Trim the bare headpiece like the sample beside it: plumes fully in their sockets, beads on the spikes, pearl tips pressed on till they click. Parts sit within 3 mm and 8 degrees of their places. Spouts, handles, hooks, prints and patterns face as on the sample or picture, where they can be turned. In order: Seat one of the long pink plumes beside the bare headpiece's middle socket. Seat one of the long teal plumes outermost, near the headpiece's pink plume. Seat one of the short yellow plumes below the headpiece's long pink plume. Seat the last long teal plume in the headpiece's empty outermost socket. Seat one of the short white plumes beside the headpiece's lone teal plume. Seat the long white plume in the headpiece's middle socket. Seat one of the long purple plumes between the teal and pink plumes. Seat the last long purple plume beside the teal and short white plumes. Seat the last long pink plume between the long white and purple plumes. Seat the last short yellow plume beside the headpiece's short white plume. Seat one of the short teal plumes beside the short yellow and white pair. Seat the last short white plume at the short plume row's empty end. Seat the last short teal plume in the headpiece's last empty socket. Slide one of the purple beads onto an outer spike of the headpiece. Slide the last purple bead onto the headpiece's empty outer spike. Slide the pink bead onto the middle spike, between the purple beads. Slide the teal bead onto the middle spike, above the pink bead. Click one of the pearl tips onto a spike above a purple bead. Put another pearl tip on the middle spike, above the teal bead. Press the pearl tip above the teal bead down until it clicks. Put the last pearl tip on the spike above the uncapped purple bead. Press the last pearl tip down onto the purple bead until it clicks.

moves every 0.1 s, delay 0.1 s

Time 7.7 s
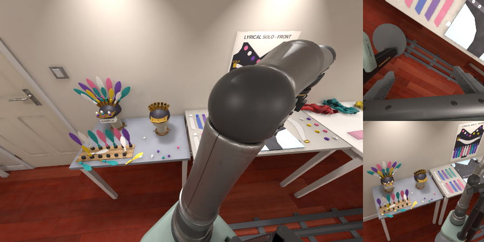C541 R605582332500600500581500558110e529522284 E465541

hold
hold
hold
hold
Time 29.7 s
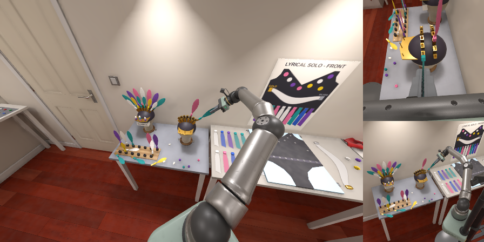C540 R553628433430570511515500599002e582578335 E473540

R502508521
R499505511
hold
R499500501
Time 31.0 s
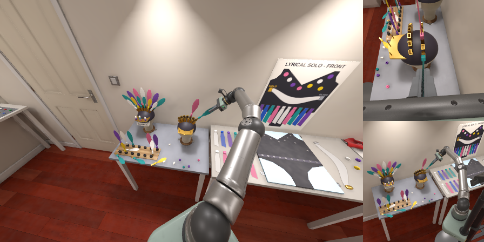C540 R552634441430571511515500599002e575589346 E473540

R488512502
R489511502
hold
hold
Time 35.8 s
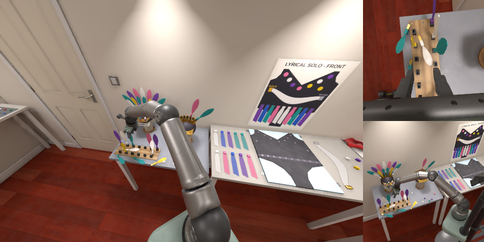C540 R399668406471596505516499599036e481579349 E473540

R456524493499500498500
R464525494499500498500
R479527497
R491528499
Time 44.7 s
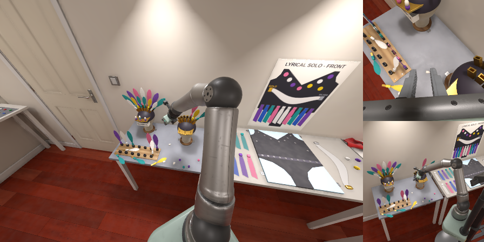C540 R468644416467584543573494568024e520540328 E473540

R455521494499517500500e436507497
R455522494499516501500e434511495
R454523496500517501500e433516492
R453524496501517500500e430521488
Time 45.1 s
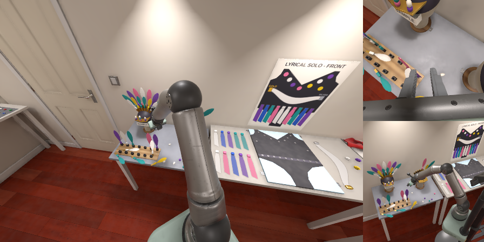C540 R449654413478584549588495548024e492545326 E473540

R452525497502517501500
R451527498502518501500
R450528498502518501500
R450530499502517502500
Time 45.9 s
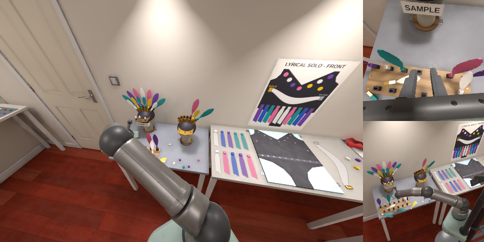C540 R407679412502581559600497500024e444584315 E473540

R464541503503510502500
R476539503502507501500
R487536506502505501500
R497532514
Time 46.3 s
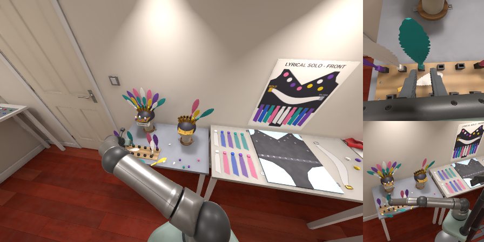C540 R393697413509579561599499486024e439609318 E473540

R502528518
R502519515
R501511509
R500505504
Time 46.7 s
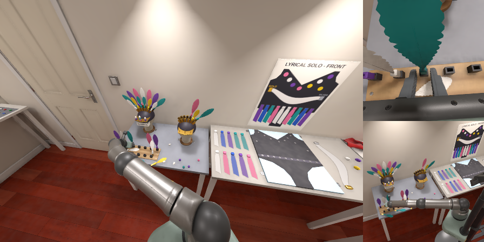C540 R393707420510578561599500484024e443622324 E473540

hold
R500499500
hold
R500500501500500500476
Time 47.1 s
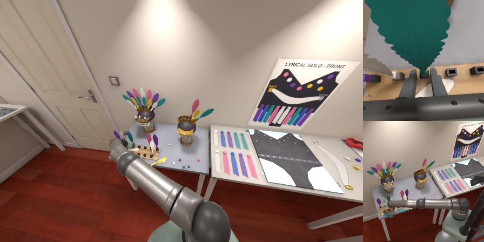C540 R393708420510578561599500484024e443622324 E473540

hold
hold
hold
R500498500
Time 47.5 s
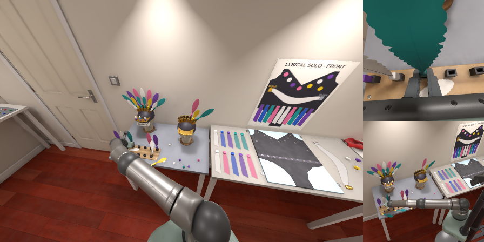C540 R393708420510578561599500484012e443623324 E473540

R500494500
R500486500
R501475501500500499500
R505465504500500498500
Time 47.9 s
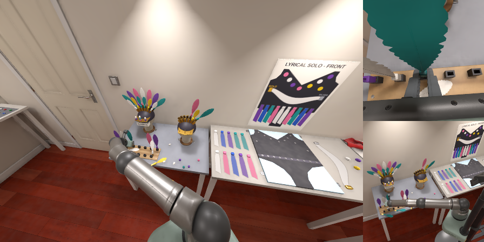C540 R394702421510578561599500485012e442617323 E473540

R513460509500500496500
R522459513500500493500
R532461517500500491500
R540463518500500489500
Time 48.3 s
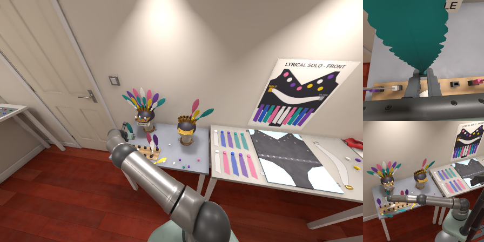C540 R403684426517577562598491485012e444603324 E473540

R545466519500500488500
R547469518500500487500
R550472516499500486500
R551474514499500486500
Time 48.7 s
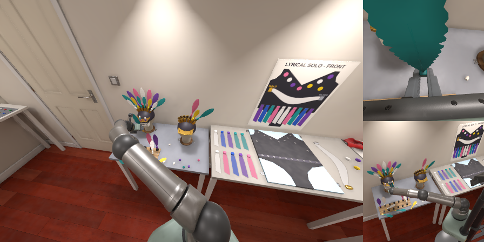C540 R421672433529573562596474486012e447595326 E473540

R552475513499500486500
R553475511498500486500
R554476509498500486500
R555478507498501486500
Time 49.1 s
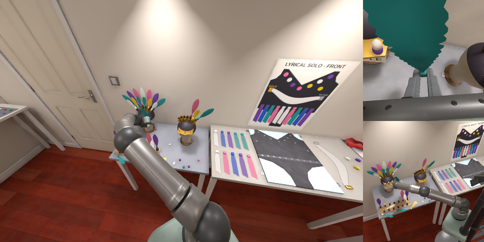C540 R447659439545566560587452487012e452584327 E473540

R555480506498501487500
R555481507498501488500
R554483508498501489500
R550487512498501491500
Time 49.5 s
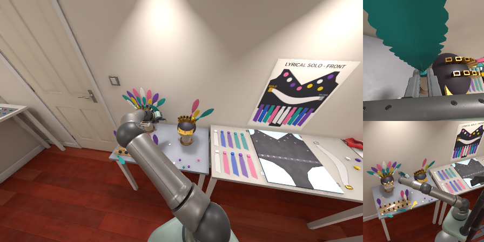C540 R471651442558558557576436488012e456579329 E473540

R542493517498501493500
R530498520498501495500
R517500517499500496500
R508501511
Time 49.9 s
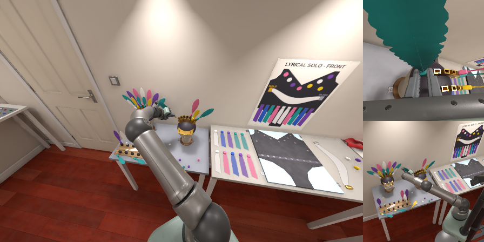C540 R485649450563555555570430489012e461581335 E473540

R503501504
hold
hold
hold
R501502500
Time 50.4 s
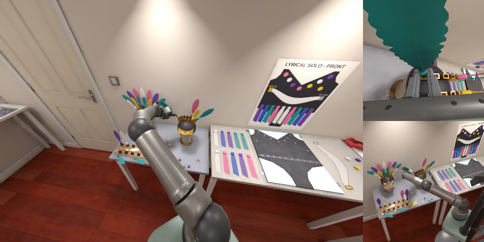C540 R486649451563554556570429489012e461582336 E473540

R503504500499501500500
R505506500
R505506499
R505505499
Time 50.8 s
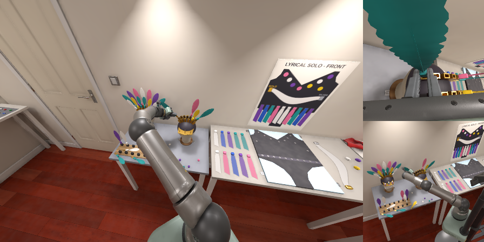C540 R488651451564555554570429489012e462583337 E473540

R503504499
hold
R502502499
hold
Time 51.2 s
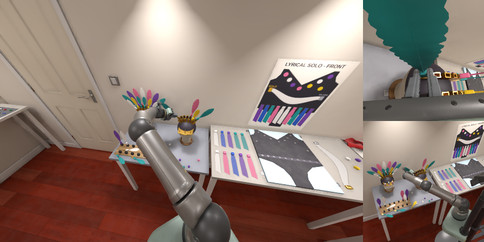C540 R488652451564554555570429489012e461583337 E473540

hold
R503504499
R506506499
R508509499
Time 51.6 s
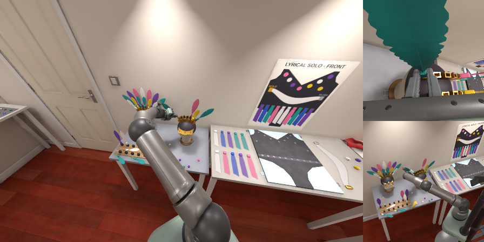C540 R489653451563554555570429489012e461583337 E473540

R510511499
R510511499
R509509499
hold
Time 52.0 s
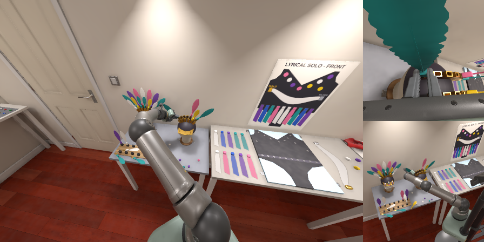C540 R492655451563554556570429489012e461584337 E473540

hold
R505506499
R503504500
R501502500
R500501500499501500510
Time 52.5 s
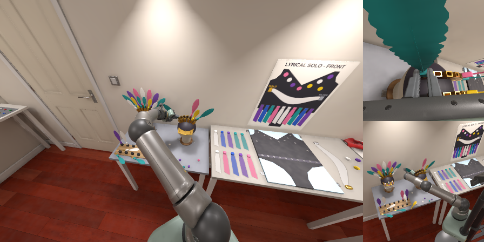C540 R491655451564554555570429489012e461584337 E473540

R500500500500500500507
hold
hold
R499500499
R497497497
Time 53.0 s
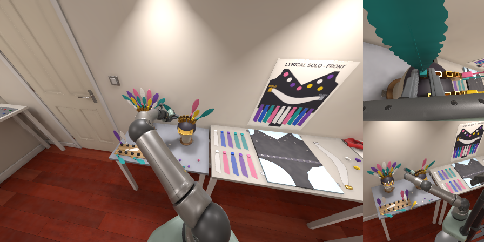C540 R491655451564554555570429489019e461584337 E473540

R493494494
R484488487499500501500
R476484479499500502500
R471486471498500506500e497472478
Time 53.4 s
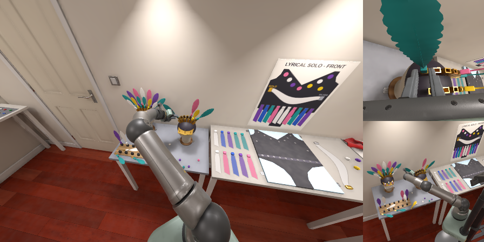C540 R486651446563555555571430490019e459578331 E473540

R468493465497499509503
R467503460495499512500
R465513456494499514500
R467520457494499516500
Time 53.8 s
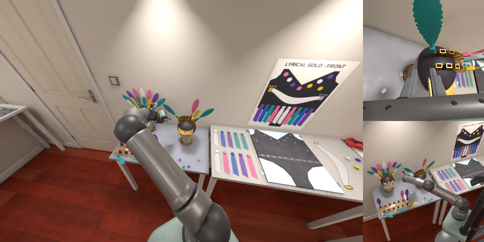C540 R472650430553567552581441494022e459565321 E473540

R469526458493498517500
R469531460492499517500
R469534463492499518500
R470538466492499518500
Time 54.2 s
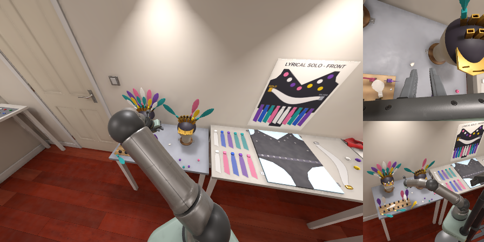C540 R458662412533583545593463501022e462558317 E473540

R473542470492499517500
R473546476492499515500
R475548481492499514500
R481546488494499512500
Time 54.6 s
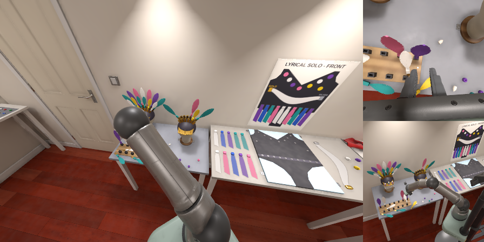C540 R447678400513592536599484505022e464559321 E473540

R486541494496500509500
R491529498497500506500
R497516500
R500506500499500501500
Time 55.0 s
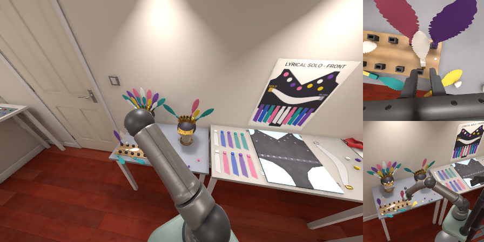C540 R441696397500596529600499506022e466568331 E473540

hold
hold
hold
R500504501
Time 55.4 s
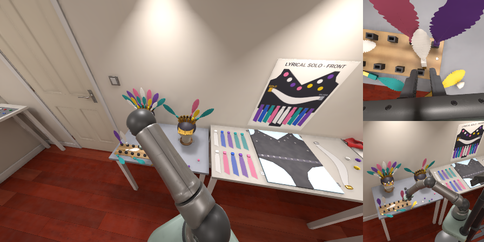C540 R440697396499596529600499506022e466568331 E473540

R501508503
R501513504
R501516505
R500517505
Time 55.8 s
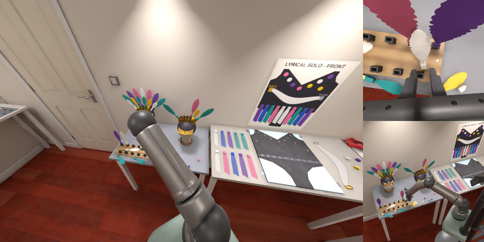C540 R441702398499596529600499506022e465573334 E473540

R500515504
R500512503
R500508503
R500504502
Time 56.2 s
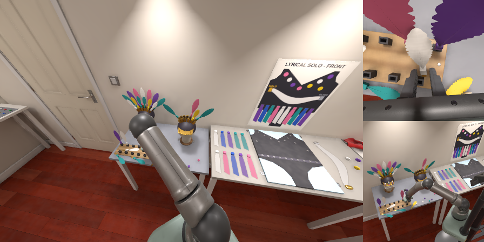C540 R441707400499596529600499506022e464577336 E473540

hold
hold
R500500500500500500478
hold
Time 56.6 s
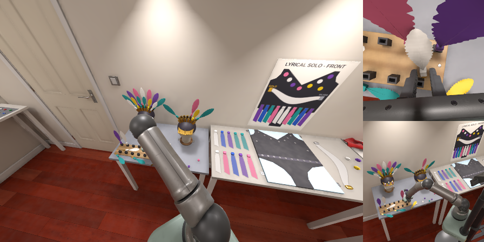C540 R441708400499596529600499506012e464578336 E473540

hold
hold
hold
hold
R500495500
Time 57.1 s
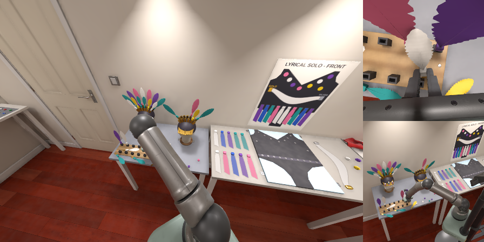C540 R441708400499596529600499506012e464578336 E473540

R500488499
R500479498
R500473495
R501471488501500499500
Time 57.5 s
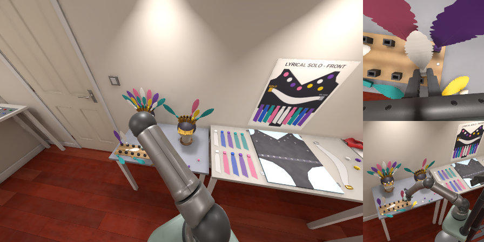C540 R441701399499596529600499506012e465574335 E473540

R503471483502500498500
R507469488503500496500
R513466499505501494500
R519463512507501491500
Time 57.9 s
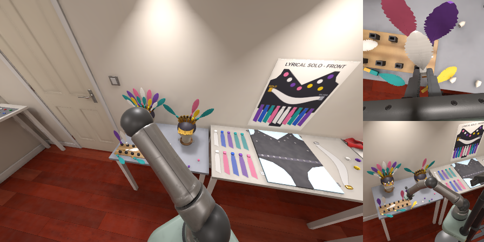C540 R444686395504594534600494506012e465560322 E473540

R525461522509500489500
R530461530510500487500
R532461533511501486500
R533463533512501485500
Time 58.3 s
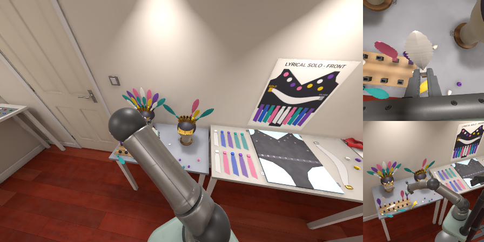C540 R455671405519587545597477504012e463557316 E473540

R534464533512501484500e487507491
R535464534511501484500e488509495
R537466534511501485500e487513498
R537470534510501486500
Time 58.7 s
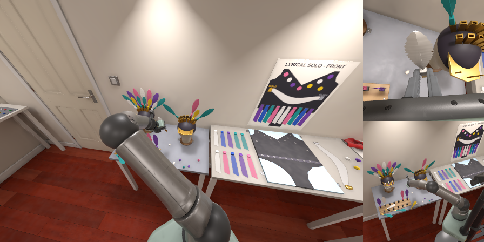C540 R472653421540570560588453496012e457561312 E473540

R536475534509501487500
R530484534507500490500
R523493532505500492500
R516498524503501495500
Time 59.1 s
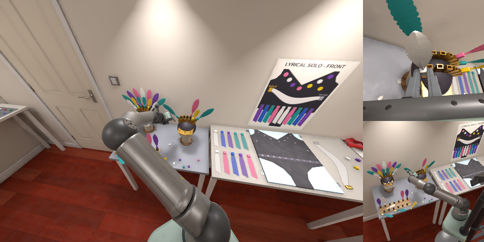C540 R485645436550556566580441489012e454569318 E473540

R508501515502500498500
R503501506
hold
hold
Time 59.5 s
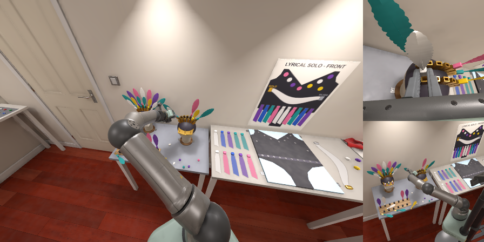C540 R487645440551554567579439488012e454572321 E473540

R501502499500501500500
R502505499
R504507499
R505507498
R505506499
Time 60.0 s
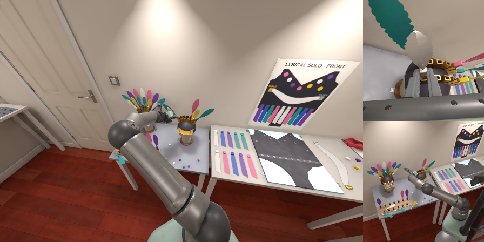C540 R488647440552553567579439487012e454573321 E473540

R504504499
R503503500
hold
hold
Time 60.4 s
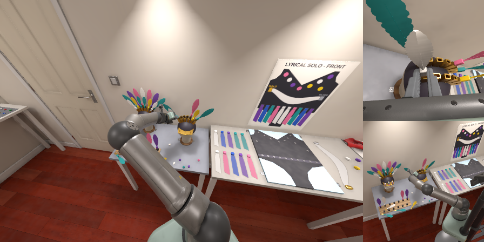C540 R490648440552553567579439487012e453574321 E473540

R503505500
R505507500
R508510500
R509512500
